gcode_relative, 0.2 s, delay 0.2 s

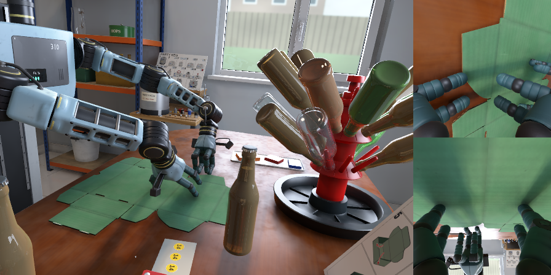R 563 -18 776, 3 64 -77, -100 3 -1, 108, tips 19 -62 131, 19 62 131, -19 62 131, -19 -62 131. L 606 100 758, 7 -52 -85, 1 -86 52, 35, tips 19 25 110, 19 -26 110, -19 -25 109, -19 25 109. Base. Camera 811 -697 1136, -23 93 -29, 96 26 7

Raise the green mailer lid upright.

T1 G91 G1 X0.0 Y0.0 Z0.0 A0.0 B0.0 C0.0 S93.0
T2 G91 G1 X-0.3 Y-1.1 Z0.6 A0.4 B-2.2 C0.2 S32.7
